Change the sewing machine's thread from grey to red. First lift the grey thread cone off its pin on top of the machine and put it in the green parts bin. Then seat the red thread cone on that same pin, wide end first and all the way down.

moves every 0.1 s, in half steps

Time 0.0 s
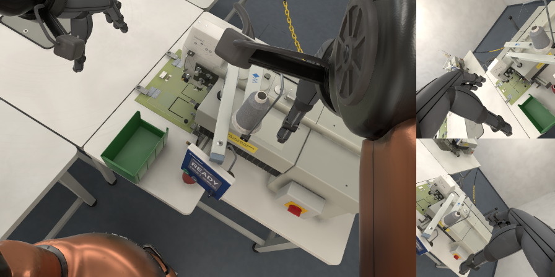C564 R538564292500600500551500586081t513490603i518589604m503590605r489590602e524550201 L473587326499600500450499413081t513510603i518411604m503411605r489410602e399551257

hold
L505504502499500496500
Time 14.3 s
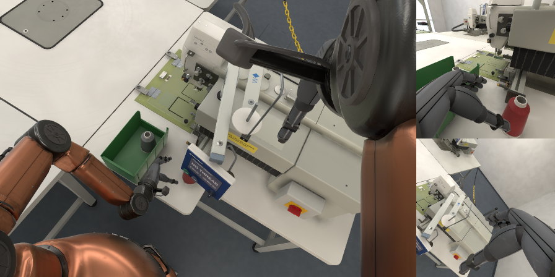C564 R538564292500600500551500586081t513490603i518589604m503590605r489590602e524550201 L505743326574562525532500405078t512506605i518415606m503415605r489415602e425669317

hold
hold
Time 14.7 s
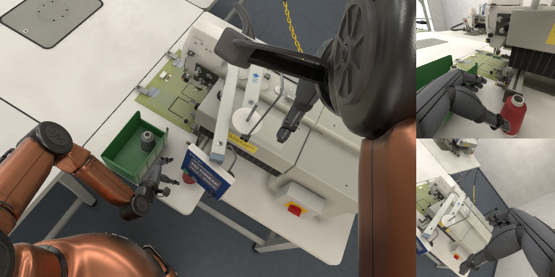C564 R538564292500600500551500586081t513490603i518589604m503590605r489590602e524550201 L506743326575561525532500405078t512506605i518415606m503415605r489415602e425670317

L520522508t500498500i500503500m500503500r500502500
L536536512500502500500t501494501m500502500
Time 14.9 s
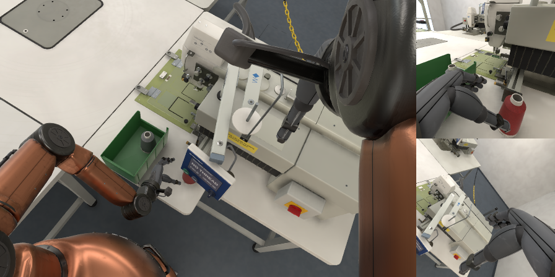C564 R538564292500600500551500586081t513490603i518589604m503590605r489590602e524550201 L508745326575561525532500405077t512505605i518416606m503416605r489415602e427671316

L547548517t500498500m500502500
L549550518t500492501i500503501m500503500
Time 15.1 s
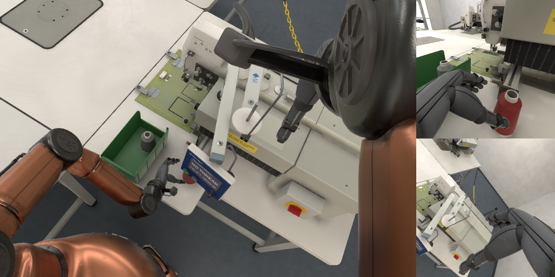C564 R538564292500600500551500586081t513490603i518589604m503590605r489590602e524550201 L513751328575561524531500405072t513502605i518418606m503417605r489417602e432674313

L546544515t500502500i500499500m500501500e562516478
L536534512t500502499i500499499e562502484
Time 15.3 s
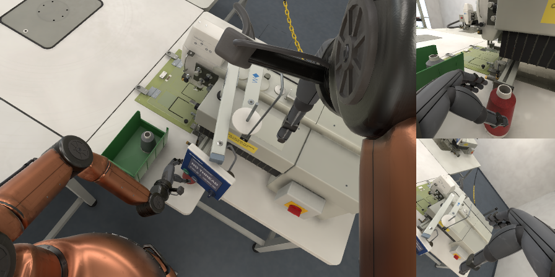C564 R538564292500600500551500586081t513490603i518589604m503590605r489590602e524550201 L518756330575561524531500405068t512500606i518419606m503419605r489417602e439676311

L529526509t500504499i500499499m500499500e553498487
L519518506e535500490
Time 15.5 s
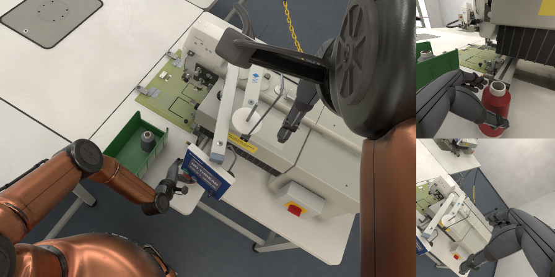C564 R538564292500600500551500586081t513490603i518589604m503590605r489590602e524550201 L522759331575561524531500405072t512503605i518418605m503418605r489417602e445676309

L512510504
hold
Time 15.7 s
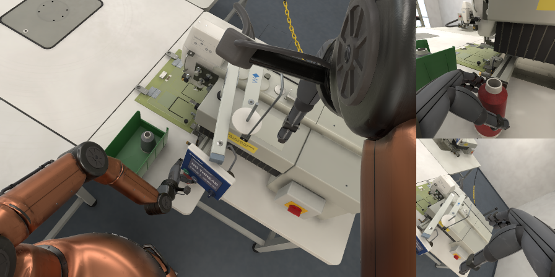C564 R538564292500600500551500586081t513490603i518589604m503590605r489590602e524550201 L523760332575562524531500405073t512503605i518418605m503418605r489417602e447676308

hold
hold
hold
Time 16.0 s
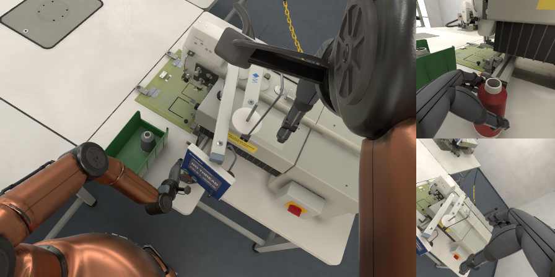C564 R538564292500600500551500586081t513490603i518589604m503590605r489590602e524550201 L523760332575562524531500405073t512503605i518418605m503418605r489417602e447676308

Lt500496500i500505500m500505500r500504500
hold
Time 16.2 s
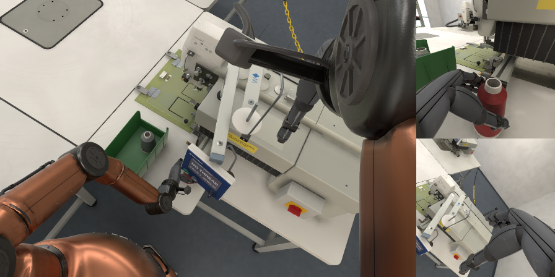C564 R538564292500600500551500586081t513490603i518589604m503590605r489590602e524550201 L523760332575562524531500405068t513501605i518421605m503420605r489419602e447676308

L500500500t500496500i500505500m500505500r500504500
Lt500496500i500505500m500505500r500504500
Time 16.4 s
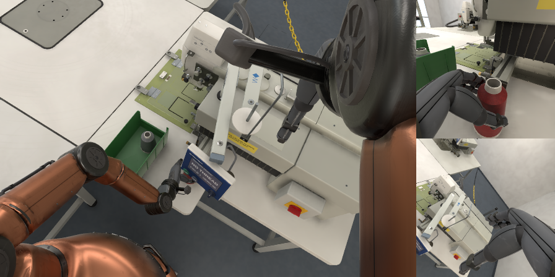C564 R538564292500600500551500586081t513490603i518589604m503590605r489590602e524550201 L523760332575562524531500405063t513499605i518424605m503423605r490421602e447676308

Lt500496500i500506500m500505500r500504500
Lt500496500i500505500m500505500r500504500
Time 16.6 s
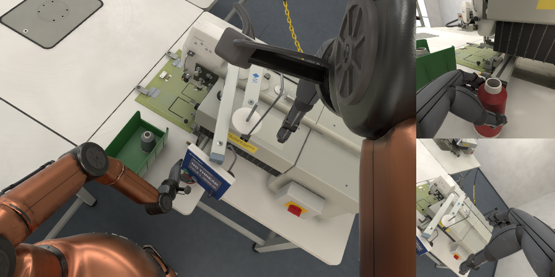C564 R538564292500600500551500586081t513490603i518589604m503590605r489590602e524550201 L523761332575562524531500405057t513497605i517427605m503427605r490424602e447676308

Lt500496500i500505500m500505500r500504500
Lt500496500i500505500m500505500r500505500
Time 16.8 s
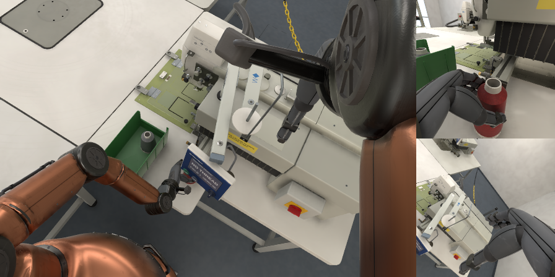C564 R538564292500600500551500586081t513490603i518589604m503590605r489590602e524550201 L523761332575562524531500405052t513494605i517430605m503429605r490426602e447677308

Lt500496500i500505500m500505500r500505500
Lt500496500i500505500m500505500r500505500
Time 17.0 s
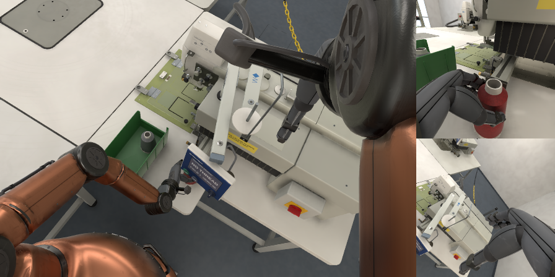C564 R538564292500600500551500586081t513490603i518589604m503590605r489590602e524550201 L523761332575562524531500405049t513493605i517432605m503431605r490429602e447677308

Li500502500m500501500r500508500
Lt501485499i500507499m500503499
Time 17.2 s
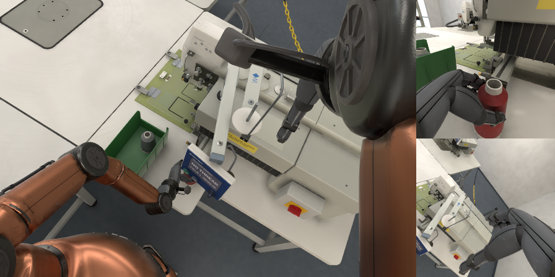C564 R538564292500600500551500586081t513490603i518589604m503590605r489590602e524550201 L523760332575562524531500405049t513493605i517433605m503432606r490434602e447676308

Lt501475496i500512498m500506498
Lt502473495i500513498m500507498r500504499
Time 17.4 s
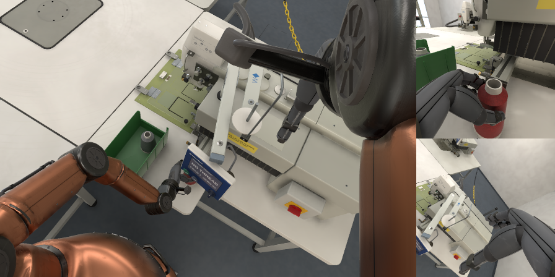C564 R538564292500600500551500586081t513490603i518589604m503590605r489590602e524550201 L523761332575562524531500405046t513492605i518433605m503432605r489434603e447677308

L500494500t501473495i500515498m500509499
L500486500
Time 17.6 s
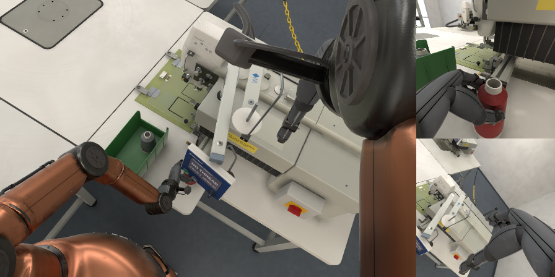C564 R538564292500600500551500586081t513490603i518589604m503590605r489590602e524550201 L523760332575562524531500405046t513491605i518433605m503432605r489435602e447676308

L492470496500502500500
L482454492500508500500i499515497m500509498
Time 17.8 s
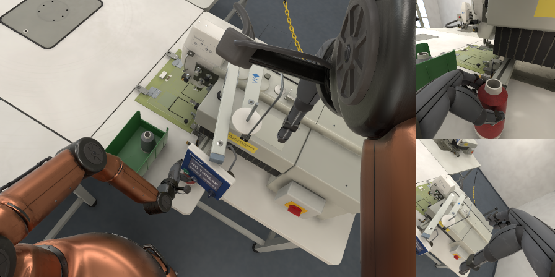C564 R538564292500600500551500586081t513490603i518589604m503590605r489590602e524550201 L522756331575562523529500404046t513491605i518434605m503432606r489435602e446674310

L465440485502514499500
L447430477502522499500
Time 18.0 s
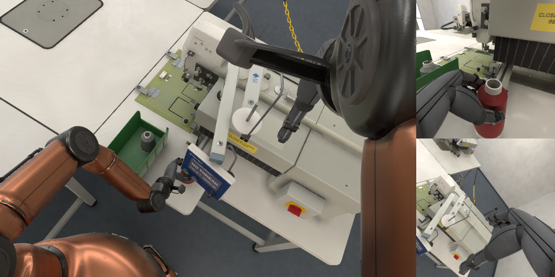C564 R538564292500600500551500586081t513490603i518589604m503590605r489590602e524550201 L518749329577561519523500403046t513492605i517434605m503432605r489435602e441669315

L434424475500526500500
L432416482500526500500
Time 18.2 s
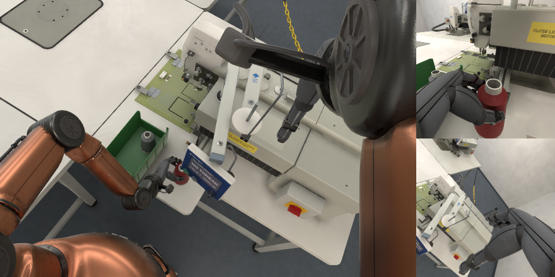C564 R538564292500600500551500586081t513490603i518589604m503590605r489590602e524550201 L510740326578562511513500401046t513492605i517434605m503432605r489435602e434661321

L441410496500526500500
L455404510500524500500
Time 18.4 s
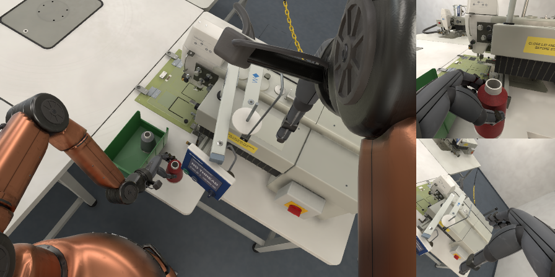C564 R538564292500600500551500586081t513490603i518589604m503590605r489590602e524550201 L504730327579562503504500400046t513492605i517434605m503432605r489435602e427650325

L469398520500520500500
L482396526500518500500
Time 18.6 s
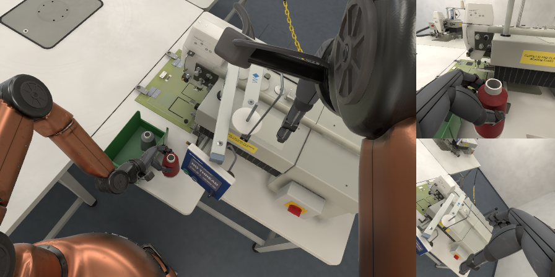C564 R538564292500600500551500586081t513490603i518589604m503590605r489590602e524550201 L501719329579562498497500400046t513492605i517434605m503432605r489435602e421638328

L487392530500518500500
L493392532500518500500
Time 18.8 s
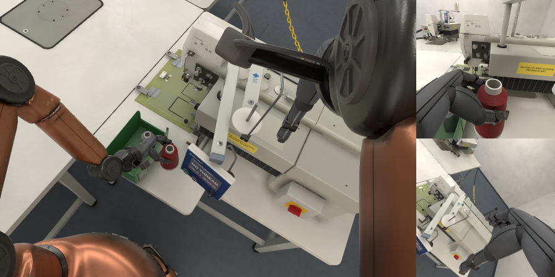C564 R538564292500600500551500586081t513490603i518589604m503590605r489590602e524550201 L500707332578562493491500400046t513492605i517434605m503432605r489435602e417624328

L498392530500518500500
L501392527500516500500
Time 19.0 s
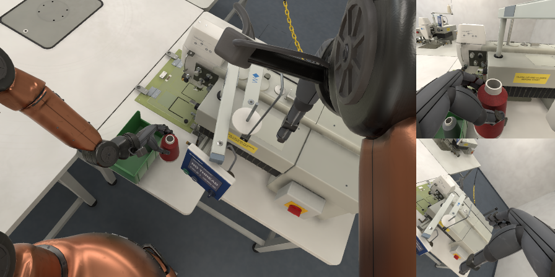C564 R538564292500600500551500586081t513490603i518589604m503590605r489590602e524550201 L500696336577562488484500401046t513492605i517434605m503432605r489435602e414612326

L505388526499516498500
L509390524499516498500
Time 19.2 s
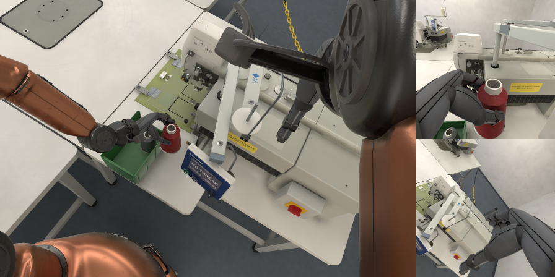C564 R538564292500600500551500586081t513490603i518589604m503590605r489590602e524550201 L501687338577562484480500402046t513492605i517434605m503432605r489435602e411600323

L513390523500516500500
L518390519500516500500
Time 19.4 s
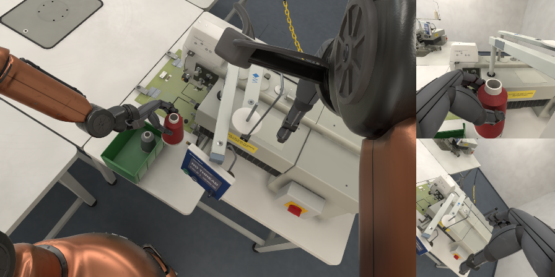C564 R538564292500600500551500586081t513490603i518589604m503590605r489590602e524550201 L502672341576562478472500404046t513492605i517434605m503432605r489435602e409591318

L523390517500514500500
L528392513502514499500
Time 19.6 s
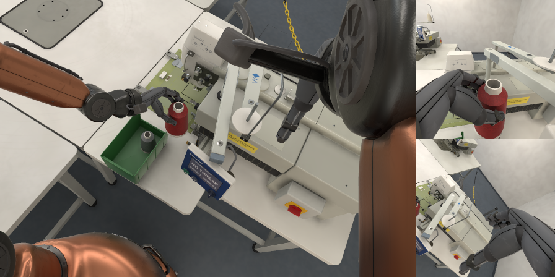C564 R538564292500600500551500586081t513490603i518589604m503590605r489590602e524550201 L505660342574562474467500405046t513492605i517434605m503432605r489435602e407584314

L535396509502514499500
L541396507500512500500
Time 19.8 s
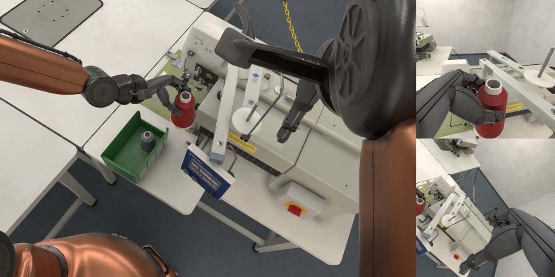C564 R538564292500600500551500586081t513490603i518589604m503590605r489590602e524550201 L509649343573562471463500407046t513492605i517434605m503432605r489435602e406579310

L547396502499512498500
L552400498499512498500t500473494
